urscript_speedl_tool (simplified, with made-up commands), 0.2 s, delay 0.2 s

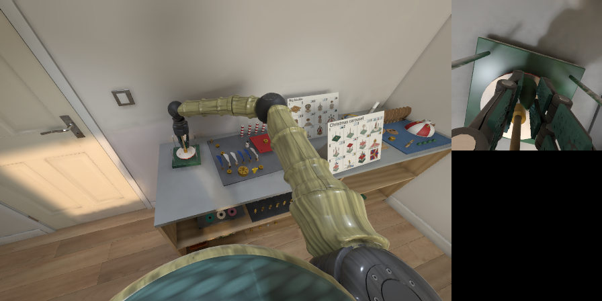R -255 604 725, 1 100 0, 98 -1 18, 20. Base. Head -21 42. Camera 1488, 0 68 74, 100 0 0

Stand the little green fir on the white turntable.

speedl(in_tool([0.003, 0.002, 0.002, 0.00, 0.00, 0.00]), a=5)
rq_move(216)
set_base([0.000, 0.000, 0.00])
set_head([0.00, 0.00])
